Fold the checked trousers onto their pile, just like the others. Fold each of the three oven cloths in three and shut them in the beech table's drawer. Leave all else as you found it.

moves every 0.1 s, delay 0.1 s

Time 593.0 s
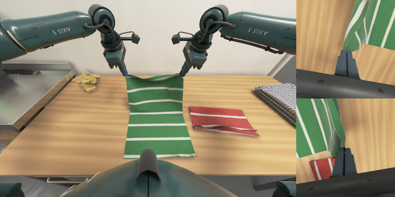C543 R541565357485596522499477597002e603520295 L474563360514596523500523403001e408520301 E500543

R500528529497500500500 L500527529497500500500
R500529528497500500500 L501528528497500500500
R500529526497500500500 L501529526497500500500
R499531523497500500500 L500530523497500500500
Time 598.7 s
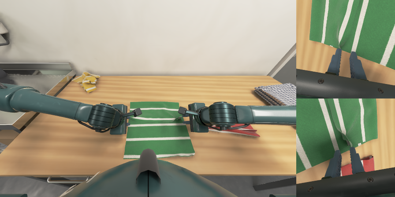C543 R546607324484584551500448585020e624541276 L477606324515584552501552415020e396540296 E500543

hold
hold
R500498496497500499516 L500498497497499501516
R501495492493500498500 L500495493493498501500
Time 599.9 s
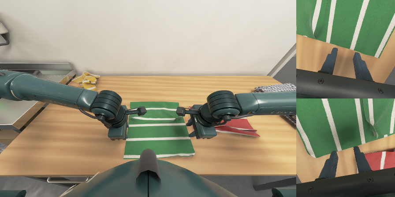C543 R546604305495598518497482598036e621534280 L477602305505598518504518402036e401534299 E500543

R499506464489500497500e494499507 L502505463489500503500e510503506
R498505474492500498500 L502504473492500502500e508503505
R499503486 L501503486e504501503
hold
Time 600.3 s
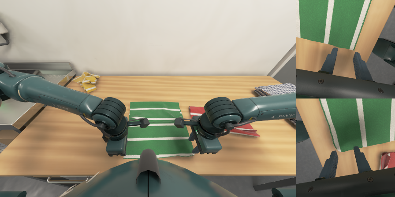C543 R546606291500600502496498600036e618533283 L478604290500600501504501400036e406535302 E500543

hold
hold
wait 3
R500500501
hold
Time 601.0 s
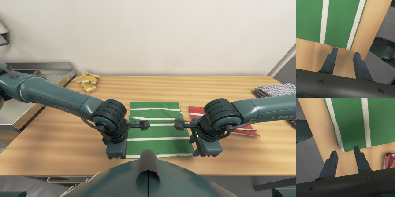C543 R546606289500600501496499600036e618534283 L478605289500600500504500400036e406536302 E500543

hold
hold
R500509498500500498500 L501509499
R500518497501500496500 L502518499501500500500
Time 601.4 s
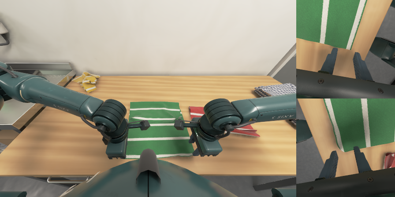C543 R546606290500600501496499600036e618534283 L478605289500600500504500400036e406536302 E500543

R500523496501500496500 L502522499
R500521496501500496500 L501520499502500500500
R500513497 L501512499
L500504499
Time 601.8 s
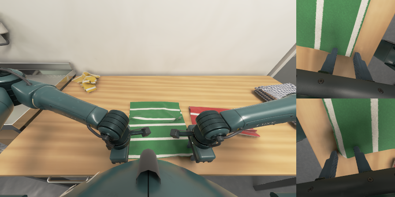C543 R546615288506600502496498600036e614538288 L479614288500600502504502400036e408541303 E500543

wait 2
R500500500
R500501500 L500501500
R500502500 L500502500
R500502500 L500502500
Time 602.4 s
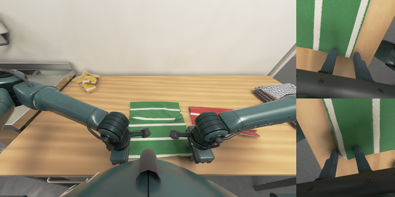C543 R546616288506600502496498600036e614539289 L479614288500600502504502400036e408542304 E500543

R500502500 L501502500
R500502500 L501502500
L500503500
hold
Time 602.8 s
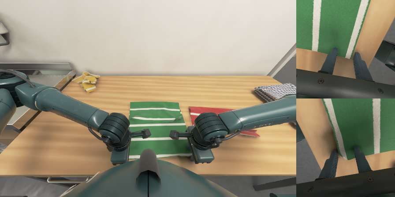C543 R546616288506600502496498600036e614539289 L479615288500600502504502400036e409542304 E500543

R500502500500500500497 L500502501500500500497
R500502501 L500503501
R500502502500500500497 L500502501499500500497
hold
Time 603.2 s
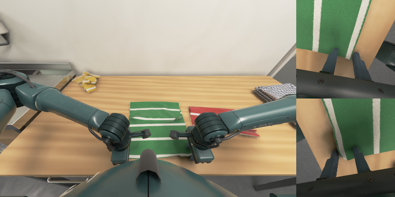C543 R546616288506600502496498600030e614539289 L479616289500600503504503400030e409543304 E500543

R500502502500500500497 L499502501499500500497
R500502503 L499502502
R501502503500500500497 L499502502499500500497
hold
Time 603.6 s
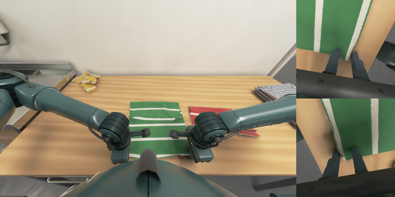C543 R546616289506600502496498600024e614539289 L479616289500600503504503400024e408542304 E500543

R501501502500500499497 L500502502500500500497
R500502502
R500502502499500500497 L499502502500500500497
R500502503 L499502502
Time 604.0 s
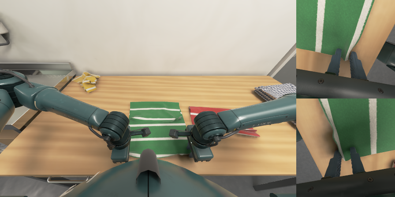C543 R546616289506600503496498600018e614539289 L479615290501600503504503400018e408542303 E500543

R500502502500500500497 L499502502499500501497
R500502502 L500502502
R501502502500500500492 L500502502500500500493
R500502504499500500492 L499502504500500500493
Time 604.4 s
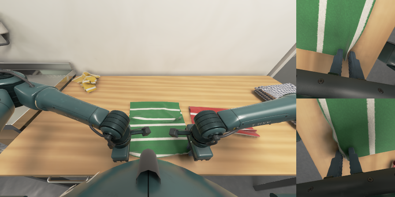C543 R546616290506600503496498600011e614539289 L479615291500600502504502400010e408542304 E500543

R500502503 L499502504
R500502503500501499495 L499502503500500500495
L500502502500500500500
R501502501500500500500
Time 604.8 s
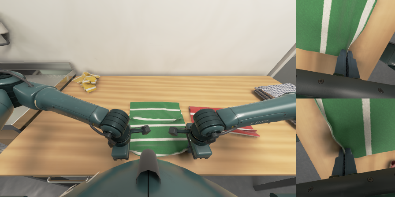C543 R546616291506600502496498600002e614539289 L479615292501600503503502400002e407542303 E500543

hold
hold
hold
R501496504500500501500 L499496504
R501489507501500502500 L499489508501500500500
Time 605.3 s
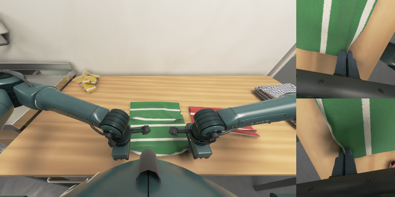C543 R546616291506600502496498600002e614539289 L479615292500600502503502400002e407542303 E500543

R500481512502500504500 L499481512502500499500
R499477514502500505500 L499477514502500499500
R499476518501500504500 L499475518501500499500
R500478520500500502500 L499477520500500498500
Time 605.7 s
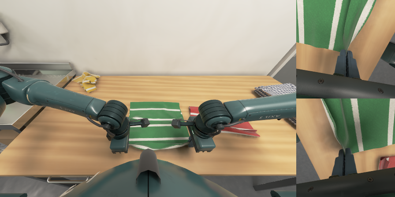C543 R546609296500600504496496600002e617536285 L479608296501600505504505400002e405538302 E500543

R499479522499500501500 L499480523499500498500
R499480523499500501500 L499481524499500498500
R499482525499500501500 L500482525498500498500
R499484525498500501500 L500484525498500498500
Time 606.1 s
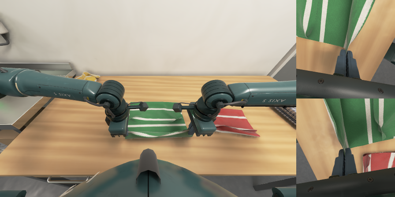C543 R545600305498600503496497600002e618532284 L478599306504600504504504400002e402533300 E500543

R498486526496500501500 L500486526496500498500
R498487527495500501500e489492510 L499488527495500497500
R499489527494500501500 L499490527494500497500
R499492527494500501500 L499493527494500497500
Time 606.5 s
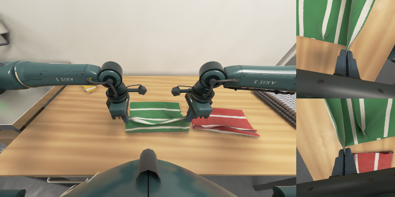C543 R545594316496600498496502600002e614529287 L478592317508600498504498400002e401532299 E500543

R499498527494500501500 L500498527494500498500
R499504527493500501500 L500504527494500498500e509504506
R499510527493500501500 L500509527494499497500e511506507
R499513526494500501500 L499513526493499497500
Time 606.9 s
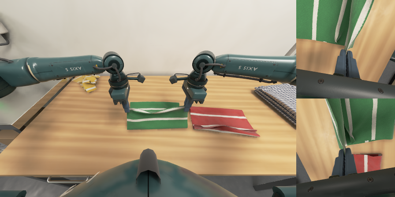C543 R544592328495599488496512599002e608529293 L477591329511599489503489401002e404533301 E500543

R499515525494500501500 L499515526493500497500
R499515525494501501500 L499515525494500498500
R499516524494501500500 L499516524494499498500
R499518523494500500500 L499518523494499498500
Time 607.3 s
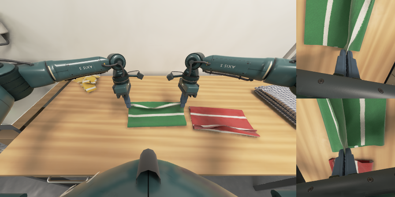C543 R544598339493597479497521598002e601533299 L477597340515597479503478402002e410538305 E500543

R498519522493500501500 L500519522494499497500
R499520522494500501500 L500520522494499498500
R499520521494500501500 L500520522495500498500
R500520520495501500500 L500519521495500498500
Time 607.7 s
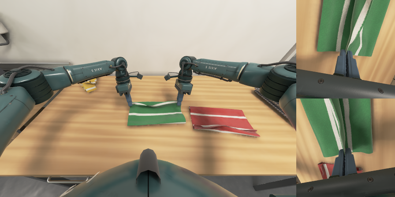C543 R543606349492595469496531595002e590540306 L476605349519594470504469405002e419545308 E500543

R500516517496501500500 L499515517496499499500
R500511512497500500500 L500511511497499499500
R500505505 L500505506
R500502501 L500502502
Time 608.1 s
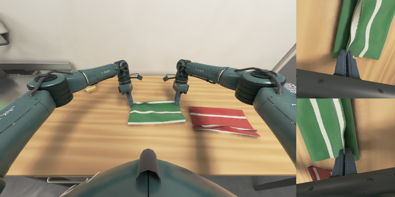C543 R543613356492593463497537593002e578546309 L476612356521591465504463407002e430550310 E500543

hold
hold
hold
R500498502502501501518 L500498502502500500518
